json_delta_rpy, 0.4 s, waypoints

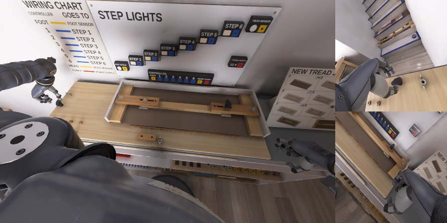R 405 -302 992, 0 0 -100, 82 57 0, 22, tips 17 21 107, 17 72 108, 6 44 74, -10 40 66, -21 39 59. L 231 779 947, 0 0 -100, 64 -77 0, 35, tips 15 -22 125, 24 -71 126, 6 -71 125, -10 -41 66, -21 -39 60. Base. Head 26 56. Camera 114 31 1469, 50 25 -83, 44 -90 0

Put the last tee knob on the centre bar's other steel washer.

{"right": {"position": {"x": 0.1, "y": 0.0, "z": -0.1}, "thumb": {"thumb_x": 0.0, "thumb_y": -0.1, "thumb_z": 0.0}, "index": {"index_x": 0.0, "index_y": -0.2, "index_z": -0.1}, "middle": {"middle_x": 0.0, "middle_y": 0.0, "middle_z": 0.1}, "ring": {"ring_x": -0.1, "ring_y": 0.2, "ring_z": -0.4}, "little": {"little_x": -0.4, "little_y": 0.0, "little_z": 0.1}}, "left": {"position": {"x": -0.1, "y": -0.4, "z": -21.2}, "rotation": {"roll": 0.0, "pitch": 0.0, "yaw": 0.3}, "grip": 0.35, "thumb": {"thumb_x": 0.0, "thumb_y": -2.5, "thumb_z": 0.0}, "index": {"index_x": -0.5, "index_y": 3.0, "index_z": 0.0}, "middle": {"middle_x": 0.0, "middle_y": 2.0, "middle_z": 0.0}, "ring": {"ring_x": 0.0, "ring_y": 0.0, "ring_z": -0.5}, "little": {"little_x": 0.4, "little_y": -0.5, "little_z": -0.4}}, "head": {"pan": -0.2, "tilt": 0.0}}
